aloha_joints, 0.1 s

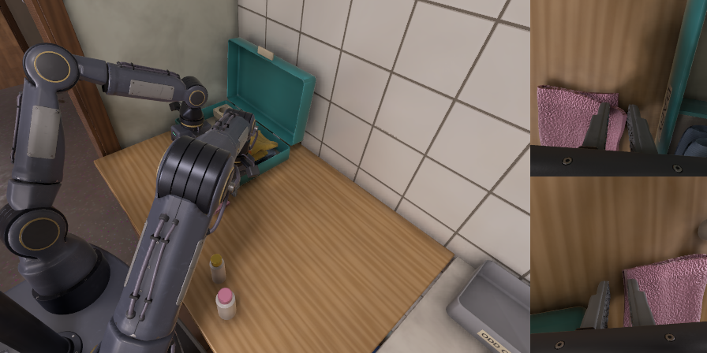R joints -33 51 -4 72 -8 76 -49, 478 38 29, -17 2 -99, -98 11 17, 20. L joints 7 35 14 83 -28 77 -78, 490 235 27, -18 1 -98, 98 -9 -18, 20. Torso joints 405. Base. Camera 125 -417 670, 52 48 -71, 70 -72 3
[0.125, 0.612, 0.249, 1.452, -0.495, 1.353, -1.360, 0.18, -0.572, 0.889, -0.075, 1.249, -0.142, 1.319, -0.859, 0.18, 0.405, 0.000, 0.000, 0.000]

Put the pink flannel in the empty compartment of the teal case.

[0.130, 0.574, 0.255, 1.499, -0.509, 1.269, -1.348, 0.18, -0.599, 0.857, -0.092, 1.300, -0.179, 1.244, -0.836, 0.18, 0.405, 0.000, 0.000, 0.000]
